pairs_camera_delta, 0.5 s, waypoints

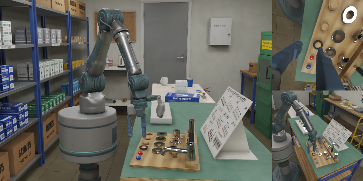R 30 209 1379, 8 98 16, 99 -6 -12, 47. Base. Camera 528, 0 -98 -17

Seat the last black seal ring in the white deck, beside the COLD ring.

position x=+25 y=+33 z=+6 | base forward=+0 left=+0 turn_left=+0.0
